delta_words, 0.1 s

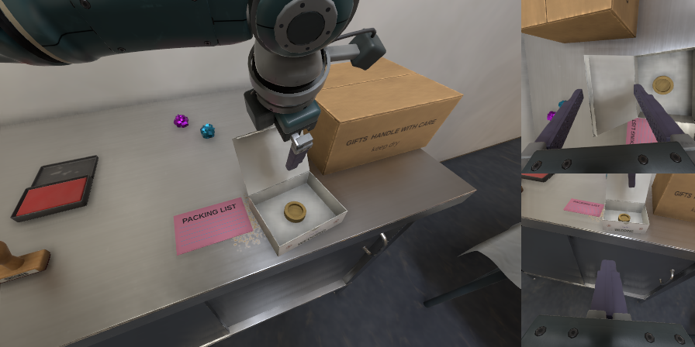R 128 247 -15, -39 58 72, 88 0 47, 0. L 31 213 274, 4 87 49, 42 43 -80, 80. Camera 332, 0 73 68, 100 0 0

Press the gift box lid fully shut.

R right 0 L right 2 down 26 away 12 tipaway 0
